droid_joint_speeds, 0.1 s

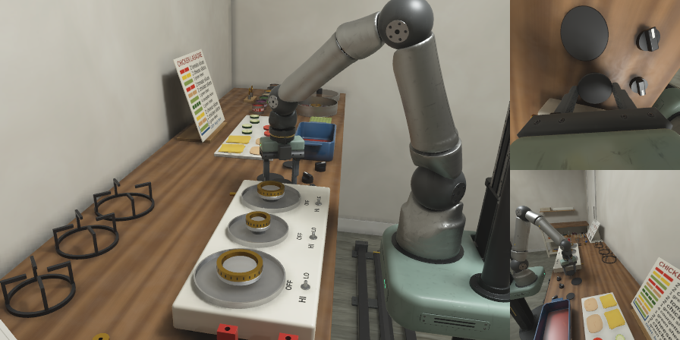R joints -43 19 -66 124 23 51 32, 415 -101 40, 0 0 -100, -94 -34 0, 65. Torso joints 420. Base. Camera 277 986 518, 17 -91 -38, -98 -19 1

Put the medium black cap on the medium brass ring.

[-0.99, -0.64, -0.54, -0.28, -0.78, 0.50, 0.79, 0.54, -0.001, 0.000, 0.000, 0.00]
